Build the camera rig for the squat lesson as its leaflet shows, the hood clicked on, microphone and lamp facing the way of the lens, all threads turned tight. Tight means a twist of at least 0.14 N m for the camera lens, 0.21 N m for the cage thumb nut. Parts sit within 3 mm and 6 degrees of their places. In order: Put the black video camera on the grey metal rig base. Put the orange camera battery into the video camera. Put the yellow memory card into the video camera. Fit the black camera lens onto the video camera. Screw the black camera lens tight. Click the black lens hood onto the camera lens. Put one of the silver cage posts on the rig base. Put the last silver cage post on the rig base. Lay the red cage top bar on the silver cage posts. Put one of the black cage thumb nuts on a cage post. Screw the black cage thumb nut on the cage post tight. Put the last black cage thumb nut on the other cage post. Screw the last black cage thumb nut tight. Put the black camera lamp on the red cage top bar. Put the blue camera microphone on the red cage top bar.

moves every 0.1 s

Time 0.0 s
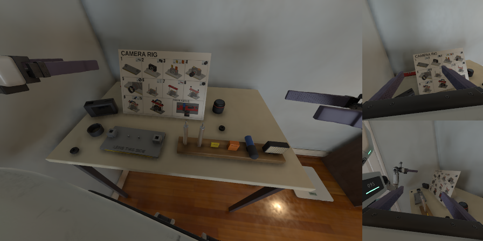C547 R567541305407507535535534587128e615583224 L425536344532529590595492469128e384585259 E519547

hold
E510501
E534502
E560504
E573505
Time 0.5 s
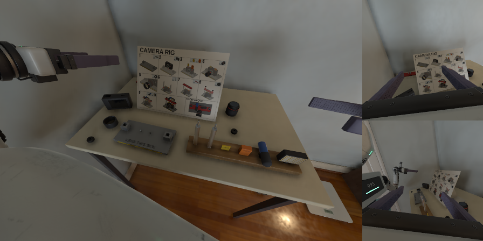C547 R577541294413507549548534581128e613583206 L444535355546529584589492454128e390585278 E528547

E563504
hold
hold
hold
hold
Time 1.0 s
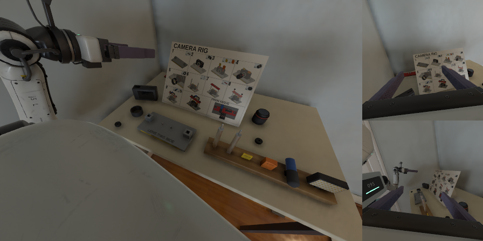C548 R587541280423507564562534571128e607582187 L466535363560529575579492439128e400584296 E538548

hold
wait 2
L497511496499502502492
L494524491497505504475
L490538487495507506500
L488548483493509509467
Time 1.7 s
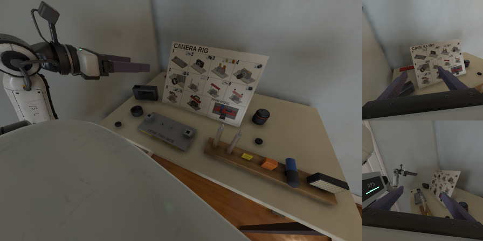C548 R587541280423507564562534571128e607582187 L463548359563537568575494434093e402590290 E538548

L487551482493510509500
L487548483493510509493
L490537486494507507500
L493525491496505505500
L496513495
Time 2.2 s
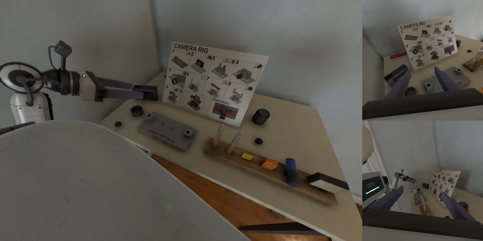C548 R587541280423507564562534571128e607582187 L458568351567551554565496424080e405597275 E538548

hold
L500500500
hold
hold
R500496500e500496500 L500496500e499495500
R500489500e500489500 L500489500e499489500
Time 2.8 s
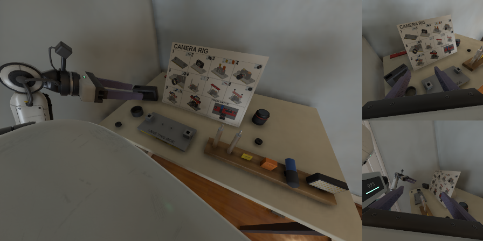C548 R587540280423507564562534571128e607583187 L458568351566552554565496424080e404597275 E538548

R500482500e500482500 L500482500e499482501
R500477500e501478501 L500477500e498478503
R500475500e501478501 L500475500e498477504
R500477500e501478501 L500477500e499478503
R500479500e500480500 L500479500e500479501
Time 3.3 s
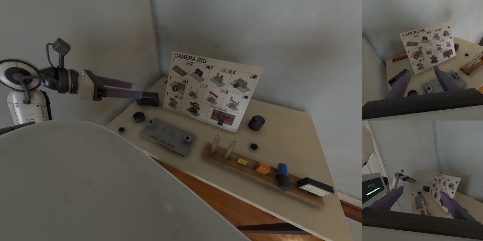C548 R587539280423507564562534571128e607583188 L458566351566552554565496424080e404597276 E538548

R500481500e500480499 L500480500e500480500
R500481500e499481499 L500481500e501481499
R500481500e499480500 L500481500e501480499
R500480500e500480500 L500480500e500479500
R500480500e500480500 L500480500e500480500
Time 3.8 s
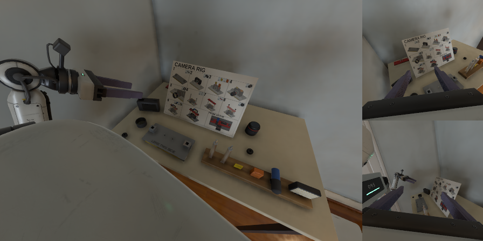C548 R587539280423507564562534571128e607583188 L458566351566552554565496424080e404597276 E538548

R500481500e499481500 L500482500e501481499
R500487500e497483498 L500487500e504484494
R500494500 L500494500
hold
hold
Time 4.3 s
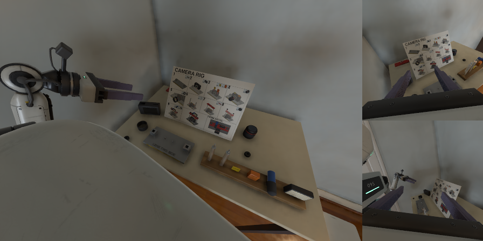C548 R587541280423507564562534571128e607582187 L458568351566552554565496424080e405597275 E538548

R500499500
hold
hold
B501500491
B502500475
L502500500 B503500458
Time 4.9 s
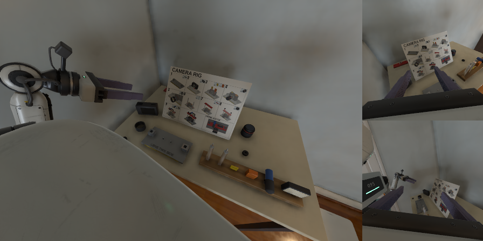C548 R587540280423507564562534571128e607582187 L458568351566551554565496424080e405597275 E538548

R501500499 B504500445
R501500499 B505500439
B504500440
B504499449
B503499462
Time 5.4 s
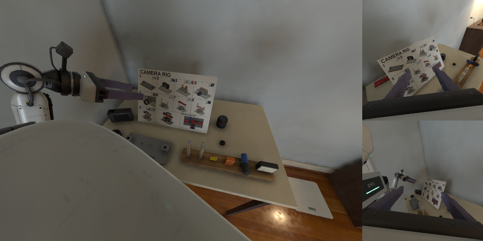C548 R588540279423507564562534571128e607582187 L458568351566552554565496424080e404597275 E538548

B501500480
R499500501 L499500500
L497500500
L499500500
hold
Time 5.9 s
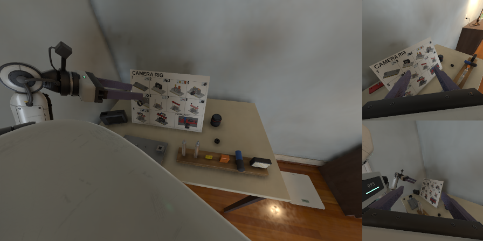C548 R587540279423507564562534571128e607582187 L458568351566551554565496424080e405597275 E538548

hold
hold
L494508504500500501500
L487518510499501503500
L479528515498502505500
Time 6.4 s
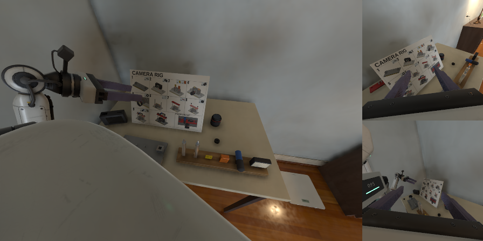C548 R587540279423507564562534571128e607582187 L455572353566553553565497424080e405597274 E538548

L472535519497503508500
L466540521496506512500
L462540521494509517500
L459537519492511521500
L458533517490512523500e468460524
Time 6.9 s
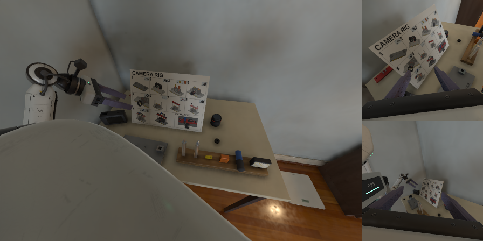C548 R587540279423507564562534571128e607582187 L436592364556573538553504415080e396588278 E538548

L459528515490512524500e469453525
L460525514490513525500e477454528
L461523513491513525500
L461522513491513524500
L463519513491512522500
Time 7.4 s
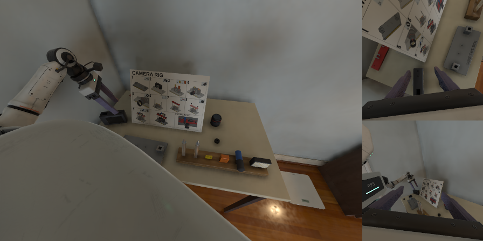C548 R587540279423507564562534571128e607582187 L414607372524596512527505404080e385565294 E538548

L467516512492511520500
L475512509495508515500
L483508506497505510500
L491504503499502506500
L497501501500501502500
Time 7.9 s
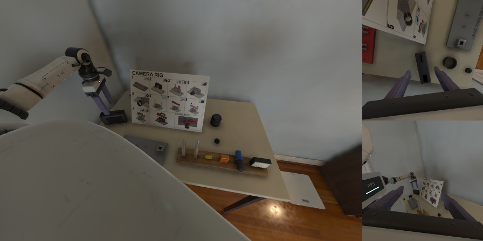C548 R587540279423507564562534571128e607582187 L402613376500600500513500401080e386553303 E538548

hold
hold
hold
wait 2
L501511500500498500500
L501522500500497500500
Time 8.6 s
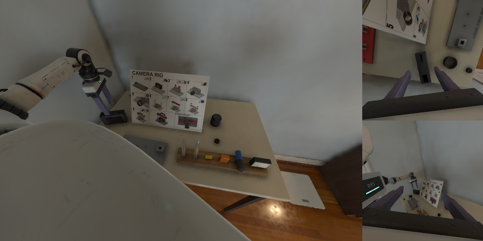C548 R587540279423507564562534571128e607582187 L402614376500600500514500401080e386554303 E538548

L501529500500497500500
L501531500500498500500
L500530500
L500528500
L500525500
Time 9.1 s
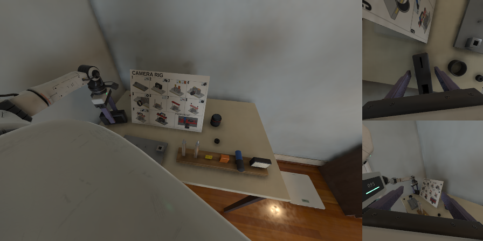C548 R587540279423507564562534571128e607582187 L403631376500600500517500401080e386556303 E538548

L500520500
L500511500
hold
hold
L500500500500500500460
L500500500500500500460
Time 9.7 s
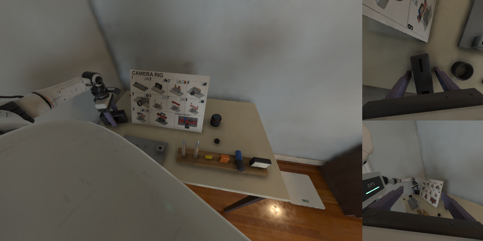C548 R587540279423507564562534571128e607582187 L403636376500600500517500401080e387556303 E538548

L500500500500500500460
L500500500
L500500500500500500460
L500500500500500500490
L500498500500500500490
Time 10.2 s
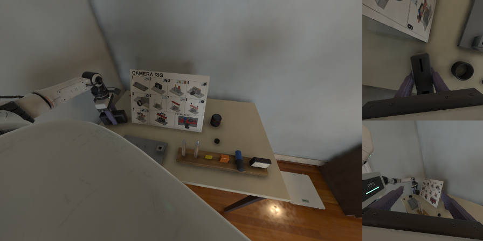C548 R587540279423507564562534571128e607582187 L403636376500600500517500401049e387556303 E538548

L500488500500500500490
L500476500
L501471500
L501472500
L500482500
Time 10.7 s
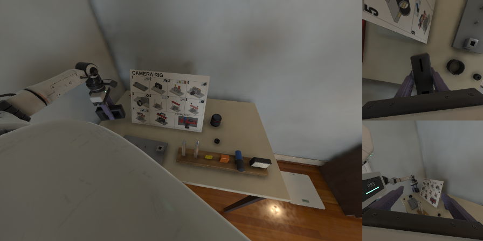C548 R587540279423507564562534571128e607582187 L403625376500600500517500401049e386555302 E538548

hold
hold
hold
L502497500500494500500
L503497499499488500500
L504497497499482501500
